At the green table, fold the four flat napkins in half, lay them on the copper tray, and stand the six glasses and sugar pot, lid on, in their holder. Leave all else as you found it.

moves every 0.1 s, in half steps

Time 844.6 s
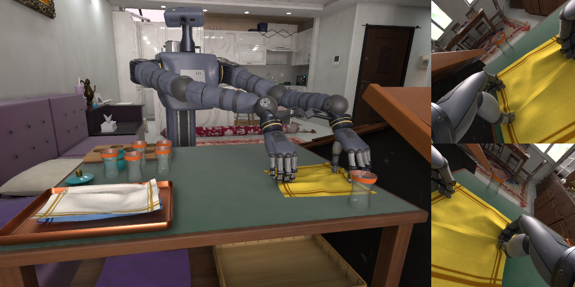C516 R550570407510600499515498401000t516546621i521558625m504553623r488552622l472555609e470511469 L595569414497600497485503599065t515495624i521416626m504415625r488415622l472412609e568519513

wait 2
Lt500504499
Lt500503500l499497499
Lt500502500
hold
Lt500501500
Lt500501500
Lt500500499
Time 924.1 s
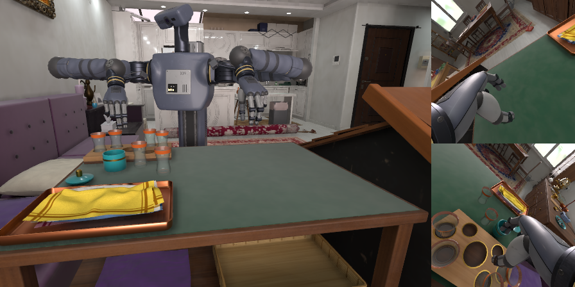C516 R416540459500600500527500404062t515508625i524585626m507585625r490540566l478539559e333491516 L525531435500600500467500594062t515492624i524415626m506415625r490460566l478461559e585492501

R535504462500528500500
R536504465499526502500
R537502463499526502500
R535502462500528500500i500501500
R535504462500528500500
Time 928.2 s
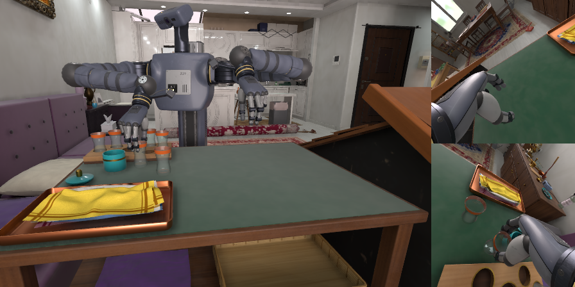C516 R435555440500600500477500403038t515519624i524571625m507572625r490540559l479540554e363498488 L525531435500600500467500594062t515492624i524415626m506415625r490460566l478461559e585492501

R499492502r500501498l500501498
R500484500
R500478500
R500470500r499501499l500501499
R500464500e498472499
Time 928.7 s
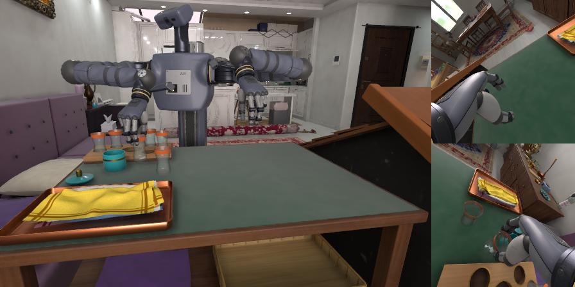C516 R434550440500600500477500403038t515519624i524572626m507572625r490541557l478541552e363496488 L525531435500600500467500594062t515492624i524415626m506415625r490460566l478461559e585492501

R500462500e500466500 Le500494500
R500462500r500501499
R495464503
R481466508500504500500
R466476517500506500500
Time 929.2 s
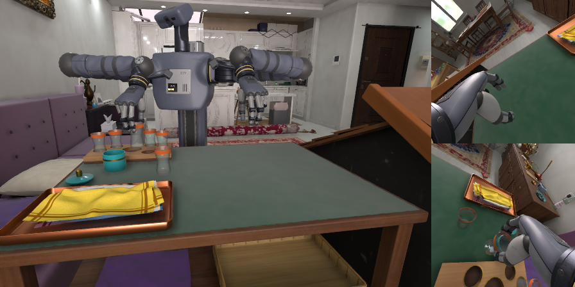C516 R433539440500600500476500403038t515519624i524572626m507572625r490542556l478542551e361489489 L525531435500600500467500594062t515492624i524415626m506415625r490460566l478461559e585491501

R454488522500510500500
R447498525500512500500
R445502525500512500500
R443502527502512501500e455490534
R443502527502510501500e460490535
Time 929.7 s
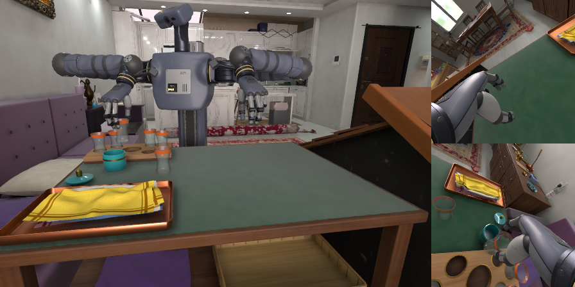C516 R418537447500600500466500406037t515519624i524571625m506571625r490542556l478542551e350489497 L525531435500600500467500594062t515492624i524415626m506415625r490460566l478461559e585491501

R446502526500512500500e459496536
R446504526500512500500e460500537
R450508524502510501500e464500535
R462516519502508501500e477502525
R477524510500506500500e484504518
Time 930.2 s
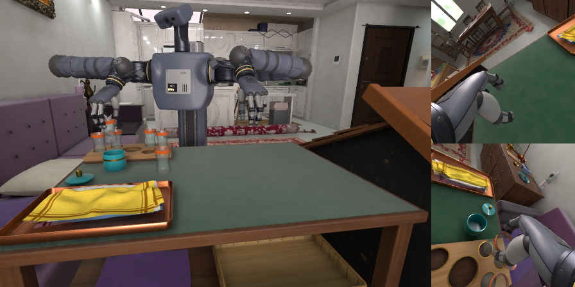C516 R404539454500600500457500410037t516519624i524571625m506571625r490542556l478542551e340489506 L525531435500600500467500594062t515492624i524415626m506415625r490460566l478461559e585492501

R491528505
R497526500
R500524500
R500522500t500513498i500493499r500501499
R500518500t500510499i500495499m499494499
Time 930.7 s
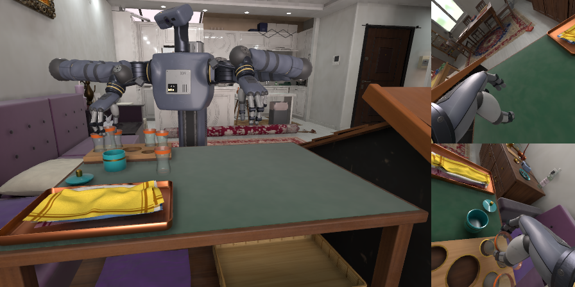C516 R403546454500600500456500410037t515519624i524570626m506571625r490543556l478542551e339493507 L525531435500600500467500594062t515492624i524415626m506415625r490460566l478461559e585492501

R500512500
hold
hold
hold
R500504500
R503508500
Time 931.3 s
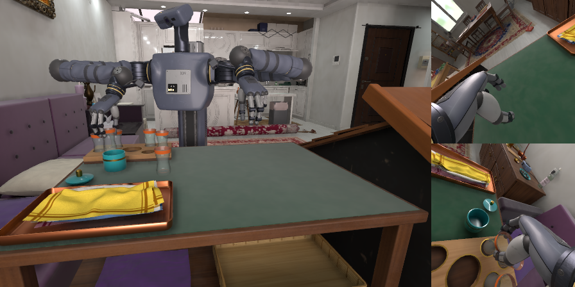C516 R403547454500600500456500410037t515519624i524570625m505571626r490543556l478542551e339494507 L525531435500600500467500594062t515492624i524415626m506415625r490460566l478461559e585492501

R503512500
R503514500
R500514500
R500512500t500512498i499495499m501494498
R500512500t500514498i499494499m501493498
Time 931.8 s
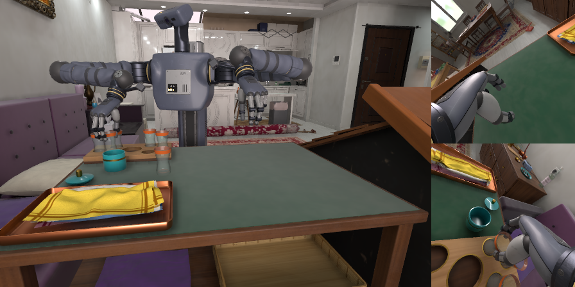C516 R404550454500600500456500410037t515519624i524570625m506571625r490543556l478542551e340495507 L525531435500600500467500594062t515492624i524415626m506415625r490460566l478461559e585492501

R500512500t500515497m500492497
R500512500
R500512500
R500512500
R500512500
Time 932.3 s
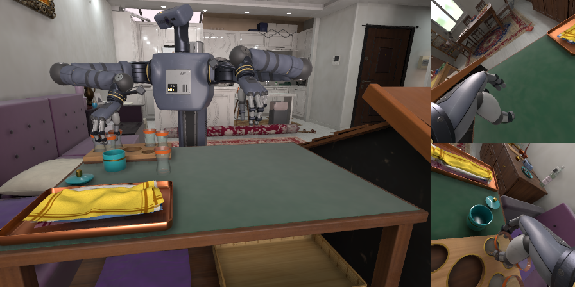C516 R404553454500600500456500410036t515519624i524570626m506571625r490543556l478542551e340497506 L525531435500600500467500594062t515492624i524415626m506415625r490460566l478461559e585492501

hold
R500502500
R499502502
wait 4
Rm500493498
Rt500507499i499497499m500496499
Rt500499500i500501500m500500501
Rt500498500i500502500m500502500
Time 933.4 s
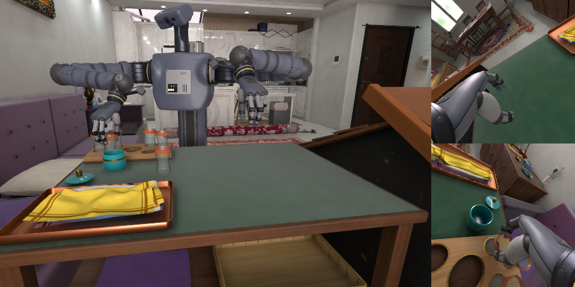C516 R404553454500600500456500410037t515519624i524570625m506571625r490543556l478542551e340497506 L525531435500600500467500594062t515492624i524415626m506415625r490460566l478461559e585492501

Rt500497500i500503500m500503500
Rt500497500i500504500m500504499
Rt500492500i500510500m500508500r500498502l500499502
Rt500492500i500512500m500511500r500499504l501498503
Rr500497505l501498506
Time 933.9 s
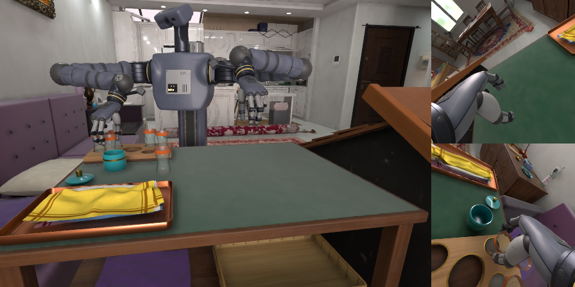C516 R404553454500600500456500410055t515511624i524581626m506581625r490541558l478541553e340497506 L525531435500600500467500594062t515492624i524415626m506415625r490460566l478461559e585492501

Rr500499506l500499504
Rl500500502
Rr500501503l500500502
Rr500500502l501499502
Rr500500502l501499502
Rr500500502
Rl500500501
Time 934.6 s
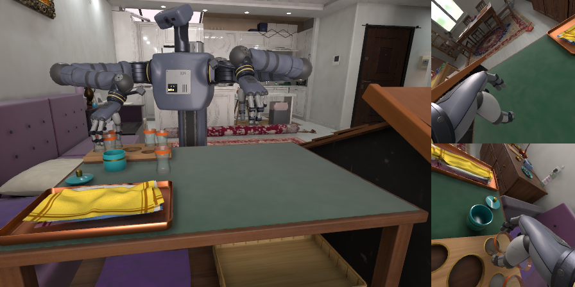C516 R404553454500600500456500410062t515508624i524585625m506585625r490540566l479539559e340497506 L525531435500600500467500594062t515492624i524415626m506415625r490460566l478461559e585492501

hold
hold
R500498500
R500490500
R500480500
R500474500
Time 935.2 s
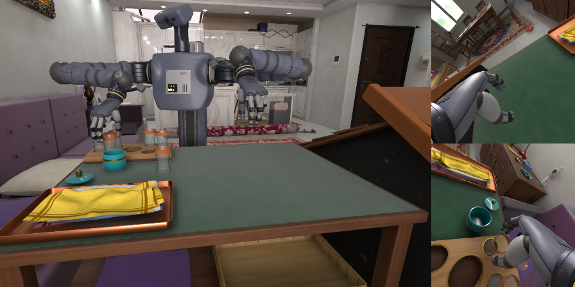C516 R404550454500600500456500410062t515508624i524585625m506585625r490540566l479539559e340496506 L525531435500600500467500594062t515492624i524415626m506415625r490460566l478461559e585492501

R500468500
R500462500
R508462496500496500500
R517468491500490500500
R532480482500484500500
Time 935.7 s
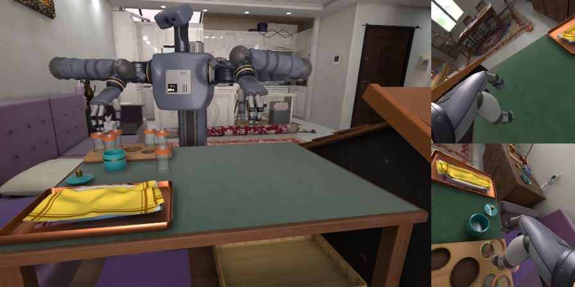C516 R407540452500600500461500408062t515508624i524585625m506585625r490540566l479539559e340491506 L525531435500600500467500594062t515492624i524415626m506415625r490460566l478461559e585492501

R544496474500478500500e524484476
R550504469500474500500e525488474
R553504468500472500500
R554504471500472500500
R554506471500472500500
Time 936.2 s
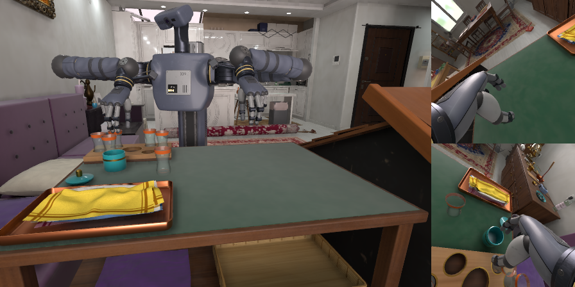C516 R421540444499600500486500401062t515508624i524585625m506585625r490540566l479539559e348490498 L525531435500600500467500594062t515492624i524415626m506415625r490460566l478461559e585492501

R552506470498472499500
R553504468498472499500
R553504468498472499500
R552506470500472500500e530498478
R552506470500472500500e532494479
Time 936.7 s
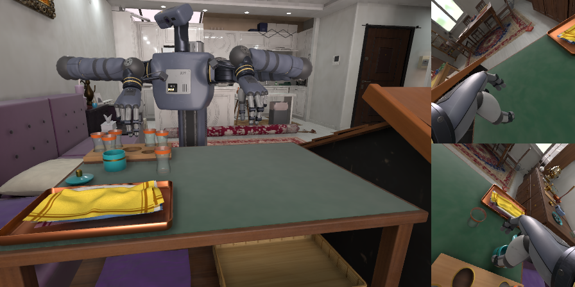C516 R434541436499600500510500401062t515508624i524585625m506585625r490540566l479539559e357492492 L525531435500600500467500594062t515492624i524415626m506415625r490460566l478461559e585491501

R552504470498474499500t500499500m501501500
R552504470498474499500
R553504468498472499500
R554506471500472500500
R552504470500472500500
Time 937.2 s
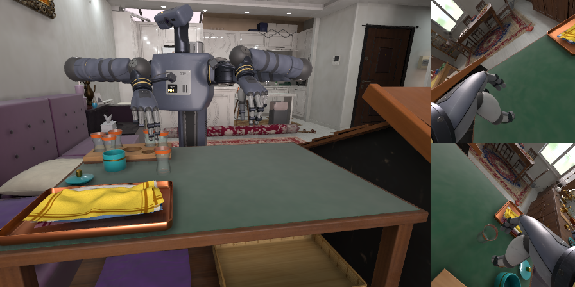C516 R449542428499600500536500407063t515507624i524585625m507586625r490540566l479539559e367493486 L525531435500600500467500594062t515492624i524415626m506415625r490460566l478461559e585492501

R547510473498476499500
R536518480500480497500e531502486
R523526487501488498500e522504492
R511530493
R503532500498498499500
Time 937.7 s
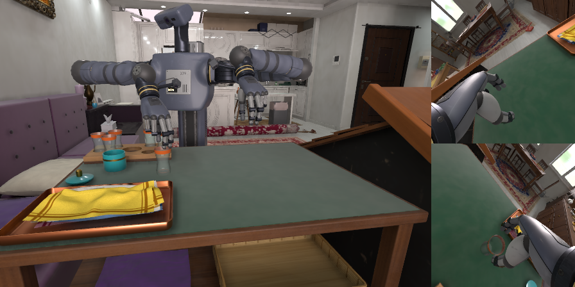C516 R458547423500600501550501413063t515507624i524585625m507586625r490540566l479539559e375496483 L525531435500600500467500594062t515492624i524415626m506415625r490460566l478461559e585492501

R498532499
R498530499
R499528502
R500522503
R500516500
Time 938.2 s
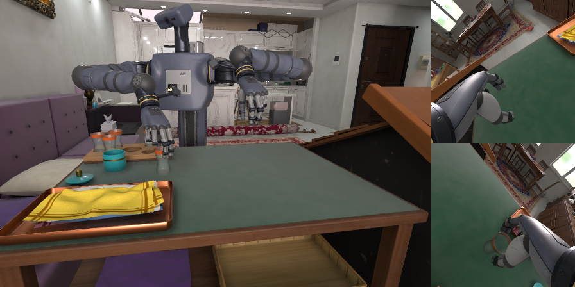C516 R458554423500600500551500414063t515507624i524585625m507586625r490540566l479539559e375501483 L525531435500600500467500594062t515492624i524415626m506415625r490460566l478461559e585492501

R500512500
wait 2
Rt500501500i500499500m500499500
Rt500505500i500495500m500495500
hold
Rt500505500i500495500m500495500
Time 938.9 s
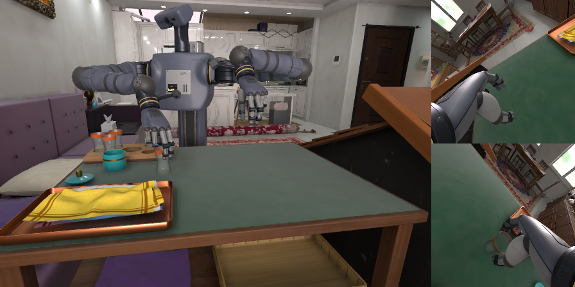C516 R458555423500600500551500414056t515511624i524582625m507582625r490540566l479539559e375501483 L525531435500600500467500594062t515492624i524415626m506415625r490460566l478461559e585492501

Rt500504500i500495500m500495500
Rt500504500i500495500m500495500
Rt500504500i500495500m500495500
Rt500504500i500495500m500495500
Rt500504500i500494500m500495500
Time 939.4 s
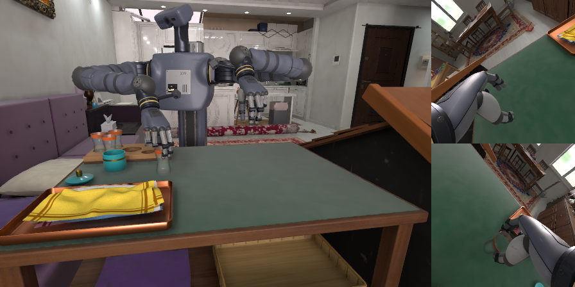C516 R458555423500600500551500414043t515516624i524574626m507575625r490540566l479539559e375501483 L525531435500600500467500594062t515492624i524415626m506415625r490460566l478461559e585492501

Rt500504500i500494500m500495500
Rt500499500i499499500m500495500
Rt500502500i499498500m500499500
Rt500508499i499496499m500498499r500500499l500501499
Rt501515497i499494498m499497498r500500497l501500497
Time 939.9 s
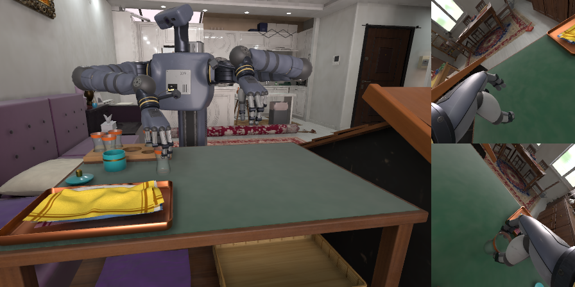C516 R458555423500600500551500414039t515517625i524571626m507571625r490540566l478539559e375501483 L525531435500600500467500594062t515492624i524415626m506415625r490460566l478461559e585492501

Rt501516497i499493498m499495498l501501497
Rt501516497i499492498m500493498r500500497
Ri499491498r500500497l501500498
Rl500500498
Rr500500497l500500498
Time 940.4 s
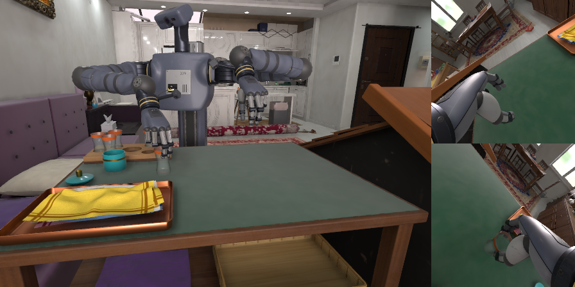C516 R458555423500600500551500414037t515519624i524571625m507571625r490540561l479540555e375501483 L525531435500600500467500594062t515492624i524415626m506415625r490460566l478461559e585492501

hold
R500496500r500501497l500501498
R500490500
R500482500
R500474500r499501498l500501498
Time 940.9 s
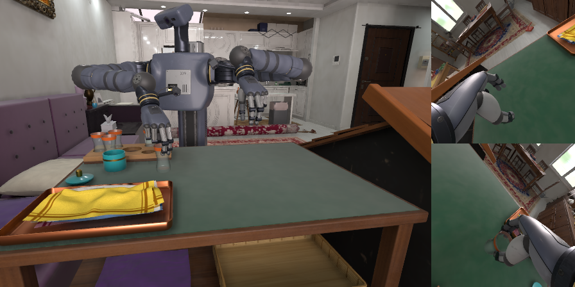C516 R458552423500600500551500414037t515519624i524571625m507571625r490541558l479541553e375500483 L525531435500600500467500594062t515492624i524415626m506415625r490460566l478461559e585492501

R500468500
R499464502
R495464509
R489466520500496500500e481470505
R480478532500494500500
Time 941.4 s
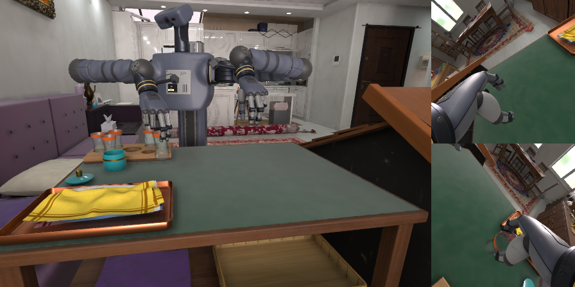C516 R457542426500600500552499415037t515519624i524571625m507571625r490542556l478541551e373495484 L525531435500600500467500594062t515492624i524415626m506415625r490460566l478461559e585492501

R472492544502492501500
R469500552502490501500
R469502552500490500500
R471502553500490500500t500514497r500501499
R469502555500490500500
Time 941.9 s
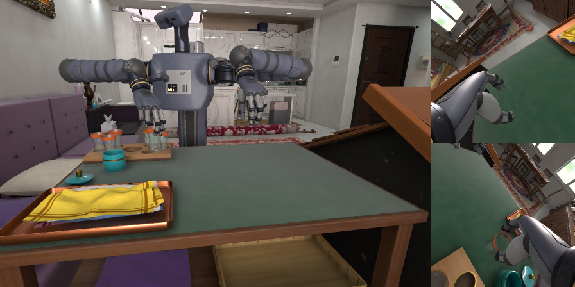C516 R448542440500600499560500420037t515519624i524571625m507571625r490542556l478541551e360494490 L525531435500600500467500594062t515492624i524415626m506415625r490460566l478461559e585492501

R468502554502490501500
R469502552502490501500e458490531
R471500553500490500500e461492530
R471500553500490500500e458496533
R473506547503490500500e462498531
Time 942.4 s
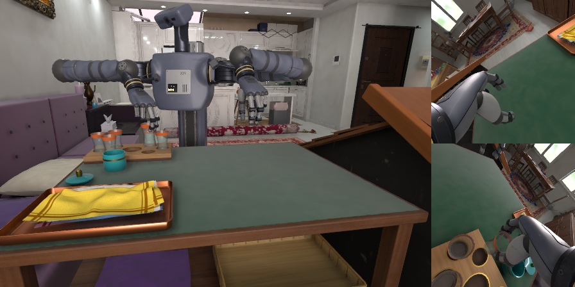C516 R439542455500600499567500426037t515519624i524571625m507571625r490543556l478541551e348494498 L525531435500600500467500594062t515492624i524415626m506415625r490460566l478461559e585492501

R476512540503492500500e470498528
R483518528500494500500
R493520512500498500500
R499518502
R500516500
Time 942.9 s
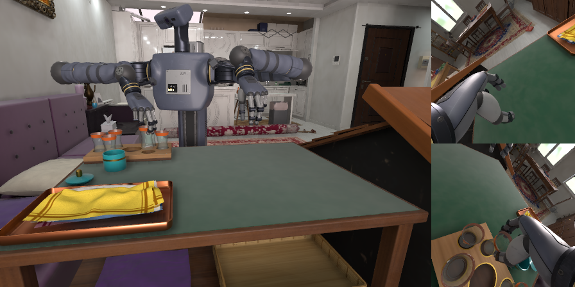C516 R436545459500600500569500428037t515519624i524571625m507571625r490543556l478541551e343496503 L525531435500600500467500594062t515492624i524415626m506415625r490460566l478461559e585492501

R500510500
hold
R500502500
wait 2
R502504501
R502508501
